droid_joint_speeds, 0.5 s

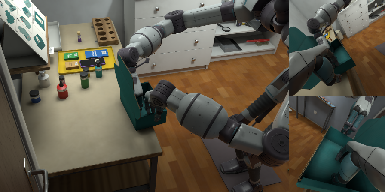R joints 89 36 -68 84 93 -66 -49, 762 -65 823, 0 0 -100, 5 100 0, 55, tips 20 18 153, 29 92 154, 5 95 154. L joints 88 43 -61 97 92 -70 -39, 719 108 909, 0 0 -100, -12 99 0, 36, tips 21 -30 153, 30 -86 155, 6 -86 154. Torso joints 431. Base. Camera 1041 1092 1913, -20 -73 -66, -97 25 2

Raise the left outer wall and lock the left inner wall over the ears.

[0.00, -0.01, 0.00, -0.01, 0.00, 0.00, 0.00, 0.56, 0.000, 0.000, 0.000, 0.000, 0.000, 0.000, 0.000, 0.000, 0.000, -0.03, 0.00, 0.00, -0.02, -0.01, 0.02, -0.03, 0.70, 0.000, 0.000, 0.000, 0.000, 0.000, 0.000, 0.000, 0.000, 0.000, 0.000, 0.000, 0.000, 0.000]
